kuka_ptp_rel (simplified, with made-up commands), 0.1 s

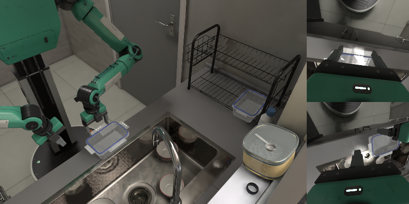R joints 88 35 -119 109 -97 46 -109, 496 -93 150, -2 29 -96, -6 96 29, 0. L joints 36 28 -68 107 43 -95 71, 451 89 70, 1 1 -100, -7 100 1, 91. Torso joints 810. Camera 1232 -196 963, -57 46 -68, 64 76 -2

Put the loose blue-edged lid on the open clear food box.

L: PTP_REL {A1 -0.01, A2 0.05, A3 0.05, A4 0.02, A5 0.06, A6 0.07, A7 -0.05}
L: GRIP(69.8)
